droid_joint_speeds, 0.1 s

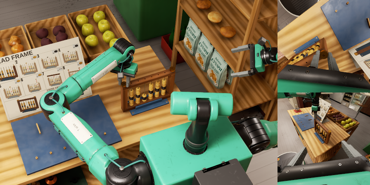R joints 15 56 38 128 -70 94 -28, 413 -375 359, 51 70 -50, 86 -45 25, 110. L joints 91 22 -81 91 -89 99 -150, 602 49 200, 0 0 -100, 63 78 0, 25. Torso joints 584. Base. Camera -590 475 1588, 61 -25 -75, -36 -93 2

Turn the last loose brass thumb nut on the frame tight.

[0.00, 0.00, 0.00, 0.00, 0.00, 0.00, 0.00, 0.00, -0.01, 0.03, 0.01, 0.02, 0.01, -0.02, -0.04, 1.00, -0.001, 0.000, 0.000, 0.00]
